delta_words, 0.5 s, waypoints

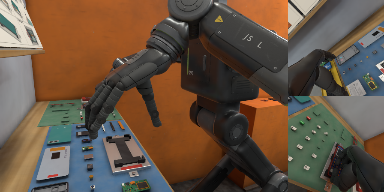R -219 277 1024, 1 99 11, -96 4 -28, 3, tips 17 34 106, 18 60 108, 7 43 74, -10 39 65, -22 39 59. L -28 129 324, 0 100 0, 95 0 30, 96, tips 15 12 123, 21 -106 124, 4 -106 125, -13 -107 122, -28 -104 102. Base. Camera 316, 1 23 97, 100 -3 0

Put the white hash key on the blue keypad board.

R right 12 down 12 near 63 tipnear 7 tipleft 3 open 1t500500500i500500500m499500501r500500501l500500500 L right 0 tipaway 0 B501500500
